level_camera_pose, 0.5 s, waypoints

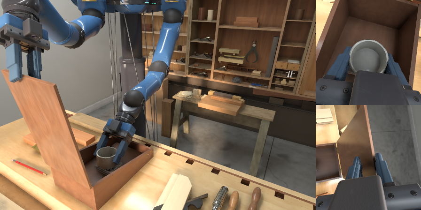R -276 142 446, 20 76 -61, -47 -47 -75, 30. L -164 459 590, -35 60 -71, -90 0 44, 66. Camera 512, 0 42 91, 100 -1 0
R431536361520576439453453425030 L459615397465560429410500544066

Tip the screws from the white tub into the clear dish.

R431536361520577439453453425030 L459616397465561429411500545064
